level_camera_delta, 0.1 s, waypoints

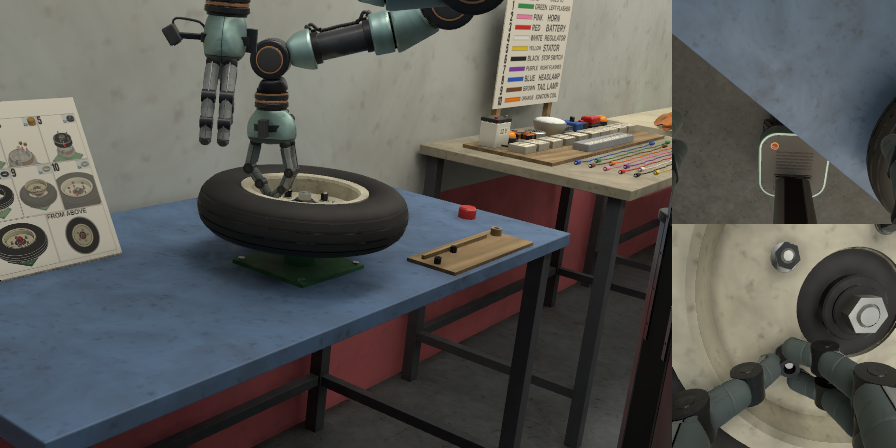R -81 385 1563, 7 100 -2, 94 -8 -32, 1, tips 0 -10 145, 12 7 146, -12 9 146. L -139 213 1212, 0 100 0, -1 0 100, 126, tips 0 75 145, 12 -74 147, -12 -74 147. Base. Camera 528, 2 27 96, 100 -9 0

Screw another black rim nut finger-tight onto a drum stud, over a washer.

R499504500500500500499t500508497i500494498m500492497 L500500501500500500500 B501501500
